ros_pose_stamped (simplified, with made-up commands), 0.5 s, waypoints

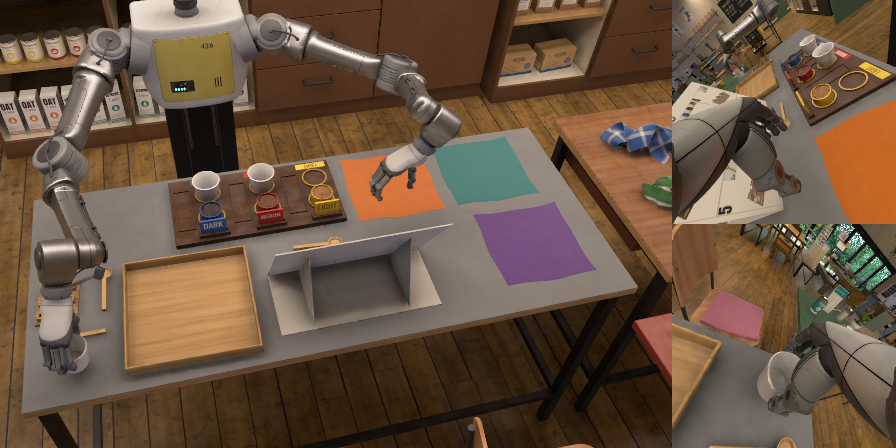R 896 -390 899, 0 -1 -100, 96 -26 0, 61, tips 12 10 134, 25 86 135, 7 89 135, -11 85 131. L 618 455 968, 0 0 -100, -8 100 0, 79, tips 11 -3 134, 25 -98 136, 7 -99 135, -11 -99 132. Base. Camera 1811 -68 2231, -64 20 -74, 26 97 3
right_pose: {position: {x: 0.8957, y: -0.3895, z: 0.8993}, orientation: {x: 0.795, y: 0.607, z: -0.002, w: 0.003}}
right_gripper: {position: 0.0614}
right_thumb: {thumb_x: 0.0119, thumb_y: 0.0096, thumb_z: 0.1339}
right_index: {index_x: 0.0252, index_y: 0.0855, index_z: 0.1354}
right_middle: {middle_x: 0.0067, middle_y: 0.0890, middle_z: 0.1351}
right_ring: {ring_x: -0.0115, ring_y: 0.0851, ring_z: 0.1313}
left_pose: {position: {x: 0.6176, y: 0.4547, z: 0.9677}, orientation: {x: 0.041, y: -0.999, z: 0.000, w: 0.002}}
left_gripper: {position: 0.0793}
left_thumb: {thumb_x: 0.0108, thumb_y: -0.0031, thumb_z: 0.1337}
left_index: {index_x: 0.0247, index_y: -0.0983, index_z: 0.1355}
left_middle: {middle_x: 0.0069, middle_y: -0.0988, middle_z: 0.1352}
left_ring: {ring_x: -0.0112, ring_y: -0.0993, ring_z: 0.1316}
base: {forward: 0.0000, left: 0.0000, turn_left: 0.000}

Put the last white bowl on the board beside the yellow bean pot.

right_pose: {position: {x: 0.8631, y: -0.3501, z: 0.9708}, orientation: {x: 0.771, y: 0.637, z: 0.000, w: 0.001}}
right_gripper: {position: 0.0465}
right_thumb: {thumb_x: 0.0119, thumb_y: 0.0336, thumb_z: 0.1309}
right_index: {index_x: 0.0238, index_y: 0.0722, index_z: 0.1336}
right_middle: {middle_x: 0.0066, middle_y: 0.0806, middle_z: 0.1335}
right_ring: {ring_x: -0.0116, ring_y: 0.0820, ring_z: 0.1306}
left_pose: {position: {x: 0.6175, y: 0.4549, z: 0.9676}, orientation: {x: 0.041, y: -0.999, z: 0.000, w: 0.001}}
left_gripper: {position: 0.0794}
left_thumb: {thumb_x: 0.0112, thumb_y: -0.0031, thumb_z: 0.1338}
left_index: {index_x: 0.0247, index_y: -0.0985, index_z: 0.1355}
left_middle: {middle_x: 0.0068, middle_y: -0.0995, middle_z: 0.1352}
left_ring: {ring_x: -0.0112, ring_y: -0.0994, ring_z: 0.1315}
base: {forward: 0.0000, left: 0.0002, turn_left: 0.000}
